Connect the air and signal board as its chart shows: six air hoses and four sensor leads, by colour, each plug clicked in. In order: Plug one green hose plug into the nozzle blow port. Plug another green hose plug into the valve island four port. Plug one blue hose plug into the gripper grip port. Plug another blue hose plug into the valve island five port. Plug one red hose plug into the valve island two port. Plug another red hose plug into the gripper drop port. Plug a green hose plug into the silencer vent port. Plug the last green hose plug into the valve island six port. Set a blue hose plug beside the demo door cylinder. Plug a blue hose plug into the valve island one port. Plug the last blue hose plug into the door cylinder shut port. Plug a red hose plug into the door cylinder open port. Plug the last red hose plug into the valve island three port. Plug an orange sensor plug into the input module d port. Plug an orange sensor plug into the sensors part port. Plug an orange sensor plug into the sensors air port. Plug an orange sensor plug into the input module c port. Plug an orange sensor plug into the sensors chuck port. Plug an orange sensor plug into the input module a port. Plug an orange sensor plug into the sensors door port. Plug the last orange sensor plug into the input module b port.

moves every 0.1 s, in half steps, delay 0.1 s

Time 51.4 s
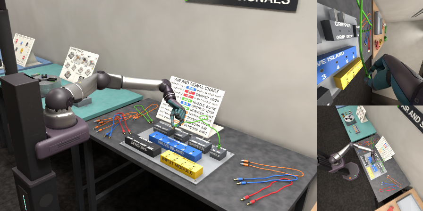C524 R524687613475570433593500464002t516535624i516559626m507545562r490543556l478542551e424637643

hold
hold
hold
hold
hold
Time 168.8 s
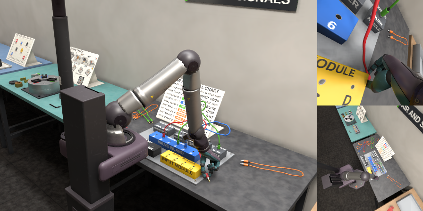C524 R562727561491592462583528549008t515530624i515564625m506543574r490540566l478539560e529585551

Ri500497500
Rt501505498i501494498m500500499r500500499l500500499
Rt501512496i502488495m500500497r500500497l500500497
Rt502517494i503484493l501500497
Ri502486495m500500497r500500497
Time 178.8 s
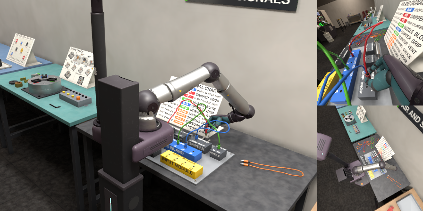C524 R570703627434564460448500586002t515535623i516558625m507545563r490542556l478542551e561612602

R483518470
R487504480
hold
hold
hold
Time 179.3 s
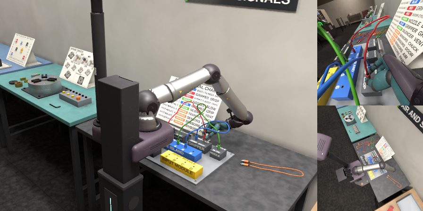C524 R567708622434564460448500586002t515535623i516558625m507545563r490542556l478542551e561613601

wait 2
R500500500
R502502502
R502504502
R502506502
R500508500
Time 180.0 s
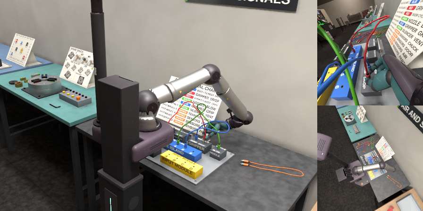C524 R567709623434564460448500586002t515535623i516558625m507545563r490542556l478542551e562613601

R498510498
R498510498
R498510498t503524490
R500508500
hold
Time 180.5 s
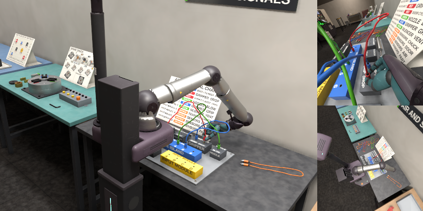C524 R568711623434564460448500586002t515535623i516558625m507545563r490542556l478542551e562615601

hold
hold
hold
hold
R495502495
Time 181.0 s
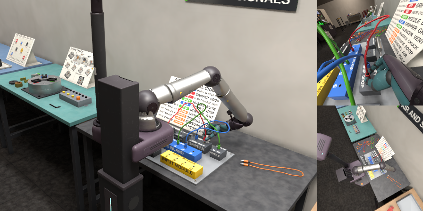C524 R568711623434564460448500586002t516535623i516558625m507545563r490542556l478542551e562616601

Rt503530486i506471485
R493504493t502531485i506470484
Ri506469484
R495510493
R497514494
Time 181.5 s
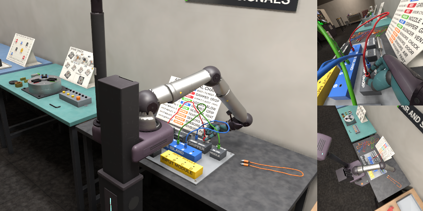C524 R567711622434564460448500586001t516535623i516558625m507545563r490542556l478542551e562615601

R499520492
R499520492
R499522492
R499524492
R500524490
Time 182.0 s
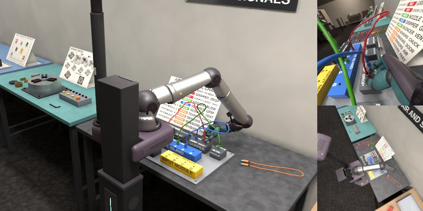C524 R567714622434564461448500586001t516536623i517559625m507545563r490542556l478542551e563617601

R500520490
hold
Rt502530486i505468483
R499512492
R497506494
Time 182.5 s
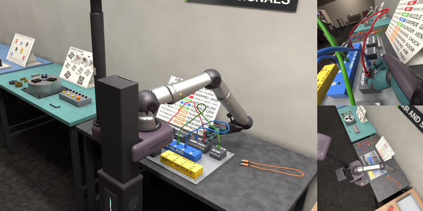C524 R568714622434564461448499586001t518537623i517559625m507545563r490542556l478542551e563619601

R497504494
hold
R497506494
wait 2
R497500496
R495494497
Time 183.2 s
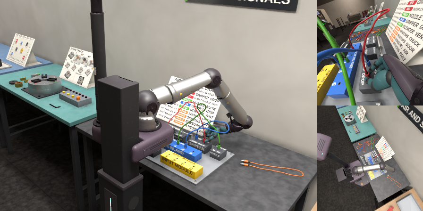C524 R567714622434564461448500586001t517536623i517559625m507545563r490542556l478542551e563618601

R495492497
hold
hold
R498496498t505530485
hold
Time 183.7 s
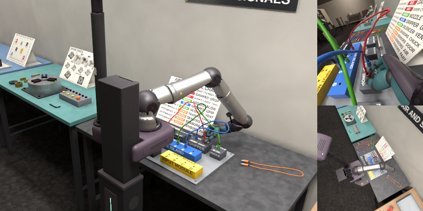C524 R567714622435564460448500586001t515536623i516559625m507545563r490542556l478542551e563617601

hold
R498498498
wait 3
Rt503519493i503480492
Rt501503499i501496499
Rt500498500i500502500
Rt500497500i500503500
Rt500494500i500505500m500500502r500499501l500499501
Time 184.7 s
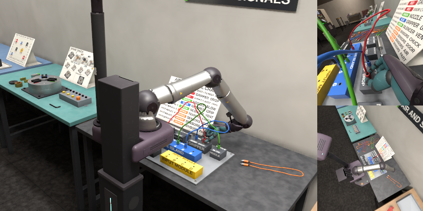C524 R567713622434564460448500586004t515534623i516562625m507545563r490542556l478542551e563617601

Rt501493501i500505500r500497503
Rt500495501i499503500m500499507r500498506l501498505
Rm500497506l501499503
R502494502m500499506l501499506
R511478506m499500505r500500502
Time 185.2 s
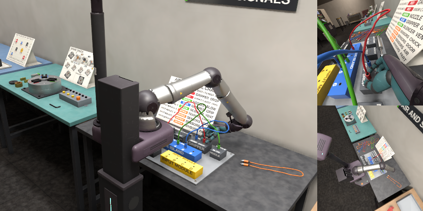C524 R567713622434564460448500586013t515527624i515567625m507543569r490540562l478540555e563617601

R522452513r500500502l500499504
R529420516r500500502
R527394516r500500502
R518376511r500500502
R509366505e472418492
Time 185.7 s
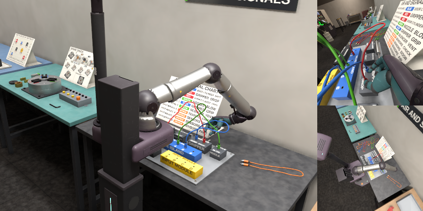C524 R572700625435564460448500586013t515527624i515567625m506543573r490540565l478539560e562611600

R502362500e468416491
R498360500500500498500e462412488
R496360503499500494500e455410487
R491378507498502484500
R484416517492504473500
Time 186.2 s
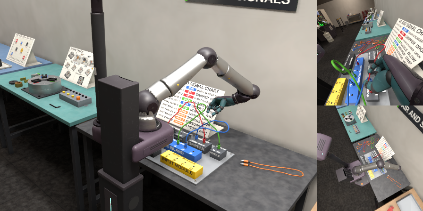C524 R573671626436566460448502586013t515527624i515567625m506543573r490540566l478539560e555592597

R480456525488506463500
R477482534486506460500
R475492538483508458500
R475496538481512458500
R474496540480514459500
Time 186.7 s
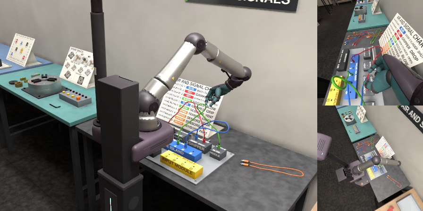C524 R569663632453577456456523587013t515527624i515567625m506543573r490540566l478539560e541577599

R475498538480516461500
R476498540480518463500
R477498536481520467500
R479498534483520470500
R484498527484518476500
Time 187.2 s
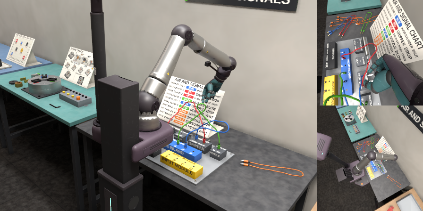C524 R565663640468580449476546586013t515527624i515567625m506543573r490540566l478539560e526568603

R487498522489516479500
R490498516492512485500
R491498509494508489500
hold
hold
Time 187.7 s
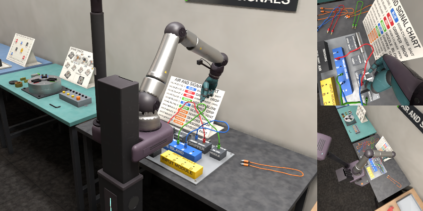C524 R563663644473579445491554583013t515527624i515567625m506543573r490540566l478539560e519566605

hold
hold
B499505500
B496514500
B492526500
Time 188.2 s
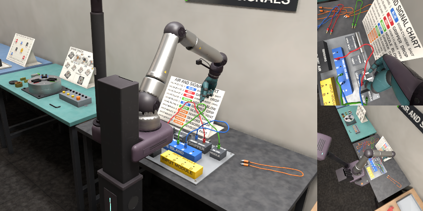C524 R562663645473579445491555583013t515527624i515567625m506543573r490540566l478539560e518566606

B489538500
B486548500
B484555500
B483559500
B482561500
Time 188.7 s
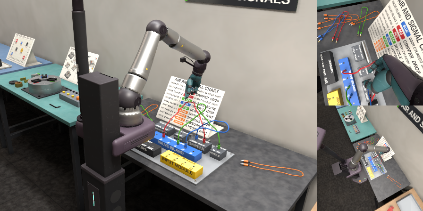C524 R539663656473579445491555583013t515527624i515567625m506543573r490540566l478539560e497566615

B482561501
B483558501
B484553500
B486546500
B489537500
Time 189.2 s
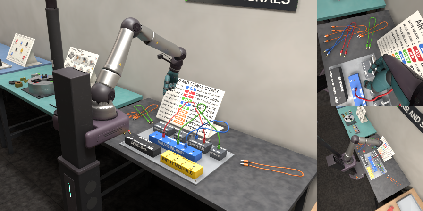C524 R509663671474579445491555583013t515527624i515567625m506543573r490540566l478539560e467566630

B493526500
B496515500
hold
hold
hold
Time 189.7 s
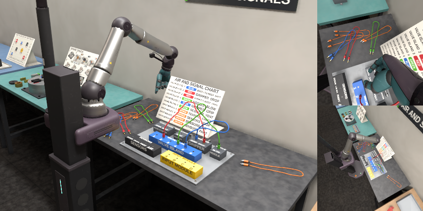C524 R500663675473579445491555583013t515527624i515567625m506543573r490540566l478539560e456566636

hold
hold
hold
hold
R496498503497504494500
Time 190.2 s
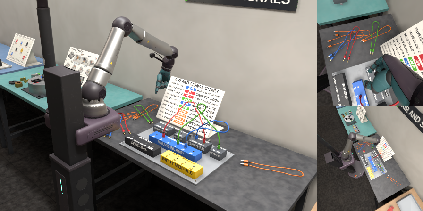C524 R500663675473579445491555583013t515527624i515567625m506543573r490540566l478539560e456566636

R492498511494510489500
R485498522491518481500
R482500529488524477500
R479500536488530472500
R479500538489534469500
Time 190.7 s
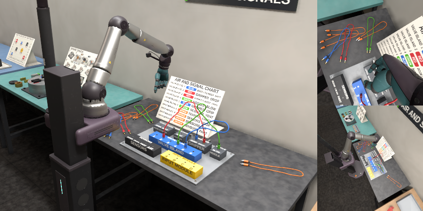C524 R498663679476579443506560580013t515527624i515567625m506543573r490540566l478539560e451565638

R477498538491534467500
R477498538493534467500
R477498538495534466500
R477498538497534466500
R477498538499532464500
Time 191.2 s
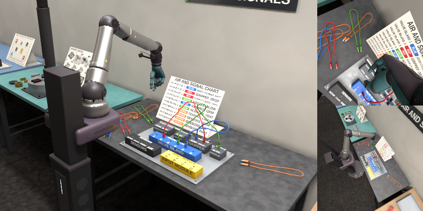C524 R493663688480580444540559570013t515527624i515567625m506543573r490540566l478539560e439565642

R475500538498530462500
R475508536498528460500
R475518536500528460500
R475538536500526458500
R477554536500522458500e409568556
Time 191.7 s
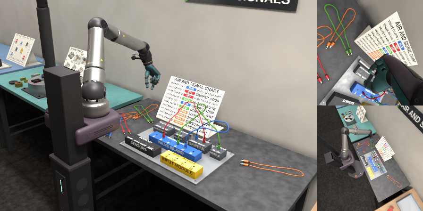C524 R489665696491584446569544557013t515527624i515567625m506543573r490540566l478539560e424568648

R475570536499520456500
R475578536497518454500
R477588534495514454500
R479596534493512455500
R480612529491510455500
